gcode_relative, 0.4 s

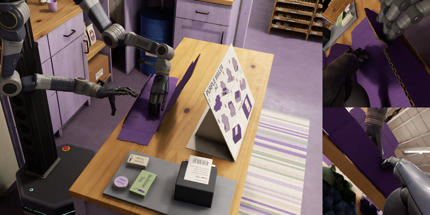R 458 -55 890, 77 -19 -61, 63 12 76, 96, tips 15 -36 106, 22 124 111, 6 124 112, -12 131 104, -31 125 83. L 585 -5 897, 9 -2 -100, -8 100 -2, 96, tips 16 37 105, 22 -130 107, 5 -130 108, -13 -131 104, -30 -124 85. Base. Camera 983 -1215 1810, -24 77 -59, 94 33 4

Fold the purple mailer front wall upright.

T1 G91 G1 X-40.8 Y-0.9 Z-11.4 A0.1 B-2.0 C-0.2 S96.0
T1 M100 (index) 0.1 5.4 -3.4
T1 M100 (middle) -1.4 4.1 -2.0
